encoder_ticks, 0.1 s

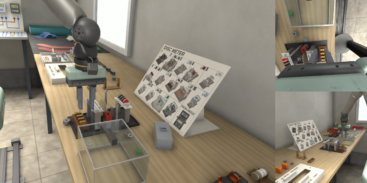R joints 19 18 -22 114 9 50 44, 389 -272 121, 0 0 -100, -100 0 0, 25. Torso joints 469. Base. Camera 229 -834 414, 49 79 -38, 87 -49 10
2263,2255,1794,3345,2151,2612,2549,25,469,0,0,2048

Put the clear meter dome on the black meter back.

2318,2303,1786,3255,2170,2659,2498,25,469,0,0,2048
